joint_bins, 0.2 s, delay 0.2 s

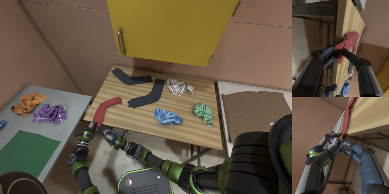R joints -49 -3 66 163 -56 -15, 423 194 806, 71 69 -14, 24 -43 -87, 14, tips 0 -16 146, 12 15 147, -12 16 146. L joints 31 -19 92 116 -56 61, 496 271 788, 83 -27 -49, 47 -15 87, 0, tips 0 9 146, 12 -7 147, -12 -7 148. Torso joints 600. Base. Head -9 54. Camera 103 -10 1595, 57 -9 -81, -15 -99 0

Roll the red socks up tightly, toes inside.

128 128 128 128 128 128 29 128 128 128 128 128 128 128 128 128 124 125 145 98 145 158 1 128 122 126 128 131 127 128 130 126 128 128 128 128 128 128
